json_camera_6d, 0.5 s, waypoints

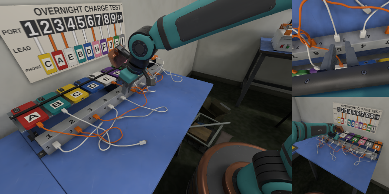R -83 -32 556, -36 59 72, -52 52 -68, 21. Camera 403, -2 -80 -59
{"arm": {"position": [-0.083, -0.032, 0.556], "rotation": [0.774, 0.622, -0.115, -0.517, 0.518, -0.681], "gripper": 0.021}}

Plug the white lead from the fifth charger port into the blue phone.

{"arm": {"position": [-0.043, 0.053, 0.522], "rotation": [0.970, 0.210, 0.123, -0.026, 0.592, -0.805], "gripper": 0.021}}
